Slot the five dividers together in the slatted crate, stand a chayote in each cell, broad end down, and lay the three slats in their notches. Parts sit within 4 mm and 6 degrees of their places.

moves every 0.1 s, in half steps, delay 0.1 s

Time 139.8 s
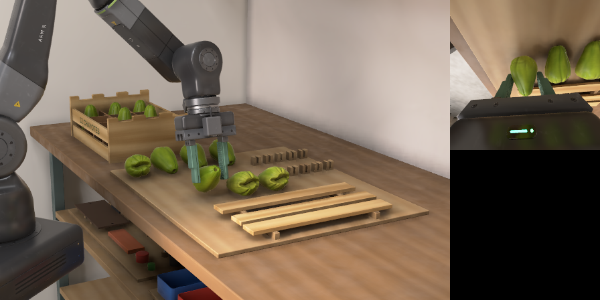C516 R493617602513595471590501543050e425493605

R499488498441494470500
R499492498444496470500
R500500500449498474500
R501504502456498476500
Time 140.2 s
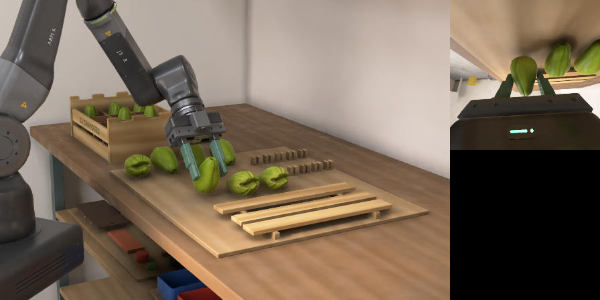C516 R493615601532570436589501546050e428497617

R500506500468500482500
R498504501481500489515
R499500498491500495500
hold
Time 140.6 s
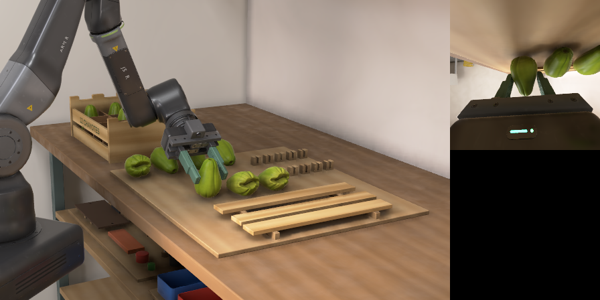C516 R493617602540551424589500546053e436504628

hold
R497500500501500502500
R497498500506500505500
R497496500516500508500
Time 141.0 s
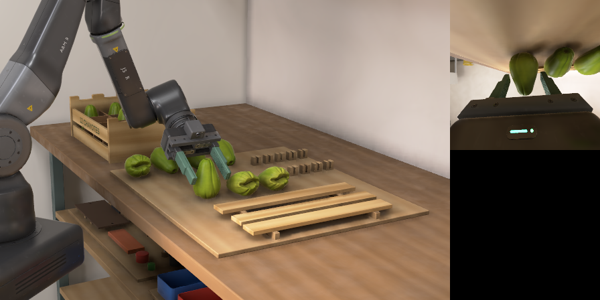C516 R493617602540551424589500546065e437505628

R497494500529502515500
R494494502544506521500
R492494503557520524500
R491494507567538524496
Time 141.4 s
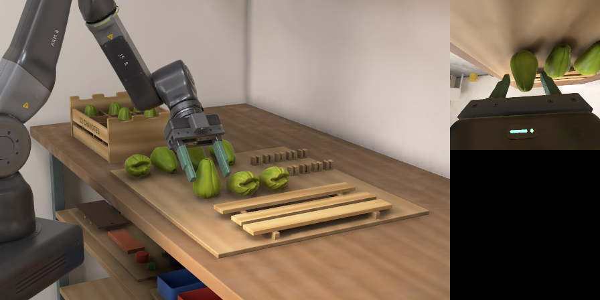C516 R492616602529573438590500543065e430499619

R491494512573560519500
R493494513573578512500
R493494513564588501500
R494496512549592492496
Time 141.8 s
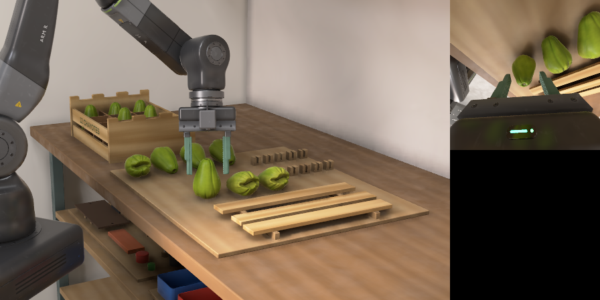C516 R491615604500598479600499495061e426494607

R496498508531592491500
R498498504515592493496
R498500501508584497500
R498502501502574499495
